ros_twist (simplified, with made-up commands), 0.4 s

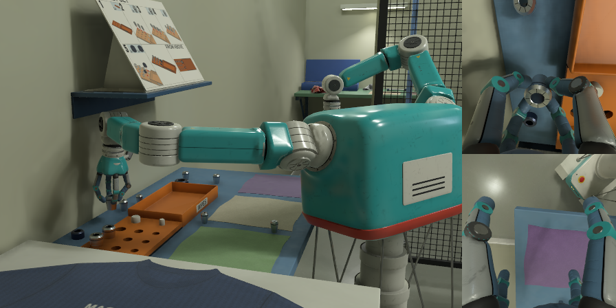R 434 -213 142, 0 0 -100, 0 100 0, 126, tips 0 -73 123, 72 0 123, 0 72 123, -72 0 123. L 476 590 73, 9 7 -99, -9 -99 -7, 26, tips 0 19 123, 21 0 123, 0 -21 123, -20 0 123. Base. Camera -801 1007 488, 82 -53 -22, -54 -84 -1

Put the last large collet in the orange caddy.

right_twist: {linear: {x: 0.000, y: 0.000, z: 0.000}, angular: {x: 0.00, y: 0.00, z: 0.00}}
right_gripper: {position: 0.126}
right_thumb: {thumb_x: 0.000, thumb_y: 0.000, thumb_z: 0.000}
right_index: {index_x: 0.000, index_y: 0.000, index_z: 0.000}
right_middle: {middle_x: 0.000, middle_y: 0.000, middle_z: 0.000}
right_ring: {ring_x: 0.000, ring_y: 0.000, ring_z: 0.000}
left_twist: {linear: {x: -0.146, y: 0.028, z: 0.000}, angular: {x: 0.00, y: 0.00, z: 0.00}}
left_gripper: {position: 0.012}
left_thumb: {thumb_x: 0.000, thumb_y: 0.000, thumb_z: 0.000}
left_index: {index_x: 0.000, index_y: 0.000, index_z: 0.000}
left_middle: {middle_x: 0.000, middle_y: 0.000, middle_z: 0.000}
left_ring: {ring_x: 0.000, ring_y: 0.000, ring_z: 0.000}
cmd_vel: {linear: {x: 0.000, y: 0.000}, angular: {z: 0.000}}
